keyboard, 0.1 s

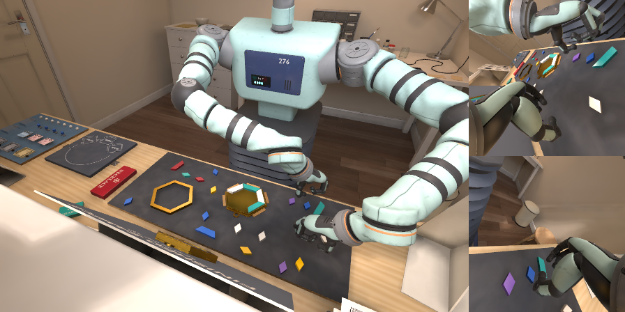R 216 488 486, 3 100 1, 98 -4 19, 13, tips 14 21 90, 14 57 91, 5 37 63. L 179 489 334, -3 100 2, 80 4 -60, 16, tips 14 -20 91, 14 -59 92, 5 -37 63. Base. Camera 543, 1 59 81, 100 -1 0

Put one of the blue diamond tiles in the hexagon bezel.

R> f10 x1
